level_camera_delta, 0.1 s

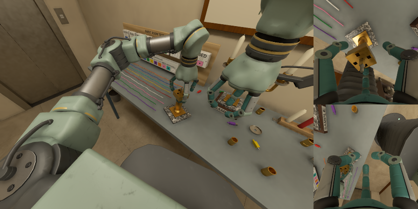R 198 227 204, 3 100 4, -82 5 -57, 33, tips 0 -25 146, 21 12 146, -21 13 146. L 128 339 394, 4 100 2, 90 -5 43, 92, tips 0 53 147, 47 -27 147, -47 -27 147. Base. Camera 495, 0 73 68, 100 0 0

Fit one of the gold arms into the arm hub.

R500500500500500500501t500500500i500500500m500500500 L500492499500500500499i500500500m501500500 B500500500
